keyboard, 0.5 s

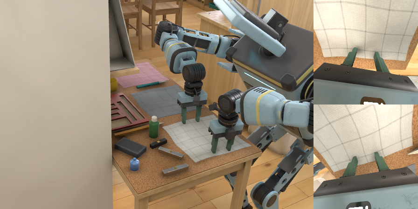R 176 782 1247, 3 100 -6, -95 1 -31, 50. L 272 782 1056, -3 100 7, 95 0 30, 51. Base. Camera 796, 2 50 87, 100 -4 0

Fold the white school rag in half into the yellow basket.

R> f2 s1 L> f4 x9
